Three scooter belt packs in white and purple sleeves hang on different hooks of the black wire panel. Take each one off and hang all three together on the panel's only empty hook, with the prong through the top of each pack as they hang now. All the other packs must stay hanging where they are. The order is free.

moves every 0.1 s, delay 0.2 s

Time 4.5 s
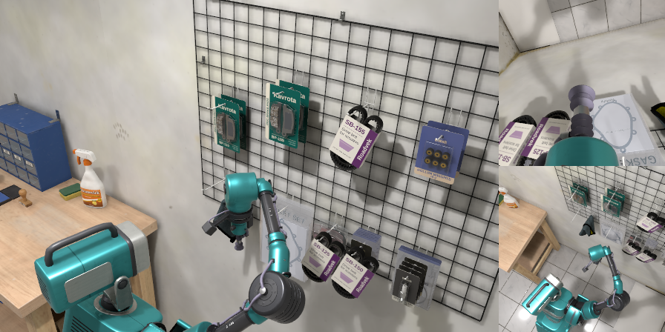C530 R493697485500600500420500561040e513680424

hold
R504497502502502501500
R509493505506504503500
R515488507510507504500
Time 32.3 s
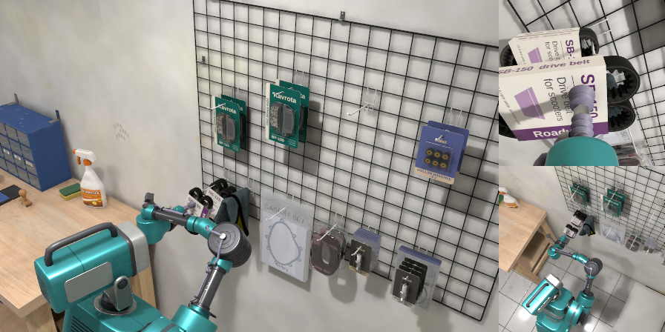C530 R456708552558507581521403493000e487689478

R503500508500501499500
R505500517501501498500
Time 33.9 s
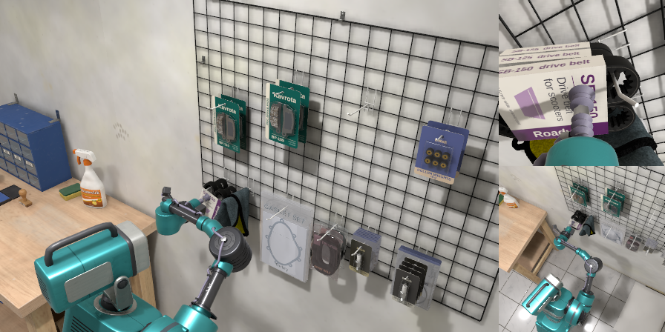C530 R466712568559505580520402492000e487696482

hold
hold
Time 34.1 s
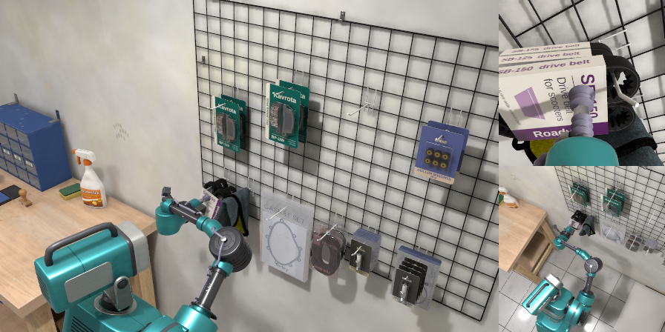C530 R466712568559505580520402492000e487696482

R499500498
R493500491
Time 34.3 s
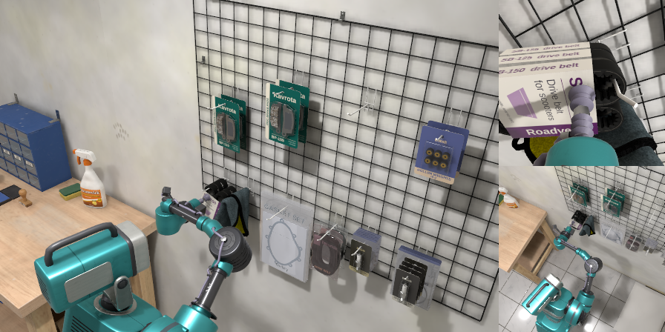C530 R466712568559505580520402492040e487696482

R487500482
R482500475e494486495
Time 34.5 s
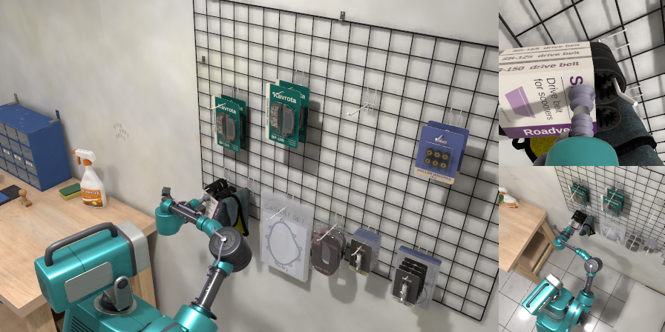C530 R466712568559505580520402492040e487696482

R479500471e488479493
R476500469e487481494
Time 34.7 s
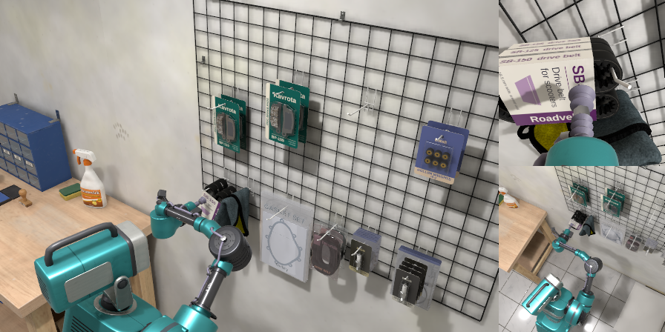C530 R462712563559505581520402492040e487695481

R477500469e488486496
R481500474e487486496
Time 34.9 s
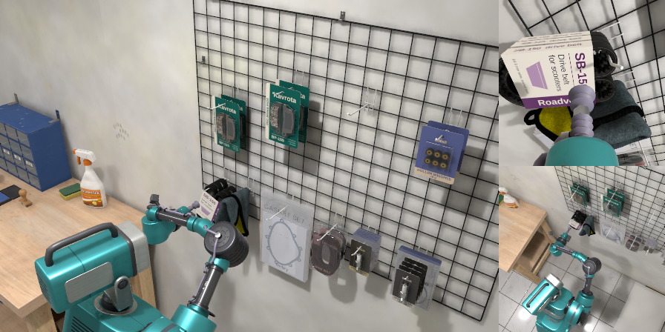C530 R457712556559505581520402492040e485690479

R486500481e485485495
R492500490
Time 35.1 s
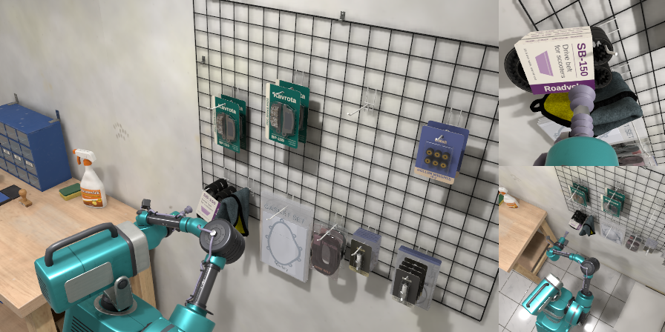C530 R452712550559505581520402492040e482687478

hold
hold
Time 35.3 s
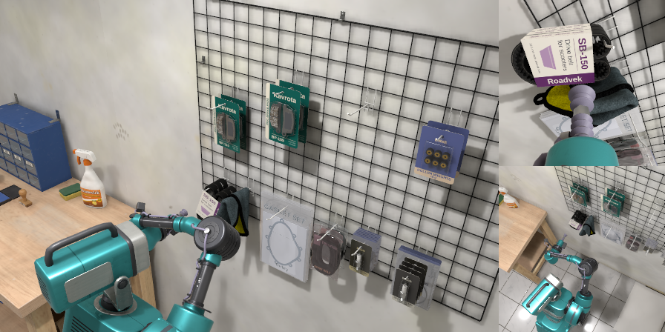C530 R449712546559505581520402492040e479683477

hold
hold
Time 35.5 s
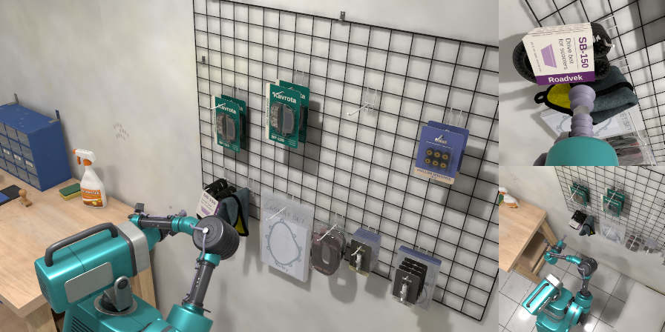C530 R449712546559505580520402492040e479683477

hold
R500500500
